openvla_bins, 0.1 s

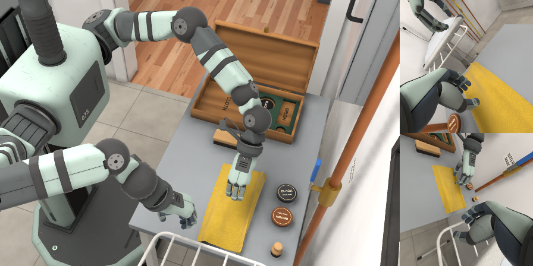R -60 191 964, -21 63 75, 96 1 26, 30, tips 13 18 105, 17 61 106, 3 61 105, -11 61 102. L 91 143 1123, -1 61 80, 34 -75 57, 30, tips 13 -18 104, 18 -61 105, 3 -61 105, -10 -61 102. Base. Camera 1049, 1 -62 -78

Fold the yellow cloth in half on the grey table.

128 128 128 128 128 128 98 128 128 128 128 128 128 128 128 128 128 128 128 131 126 131 128 122 117 80 128 127 128 128 127 128 128 126 128 128 128 128 128 128 128
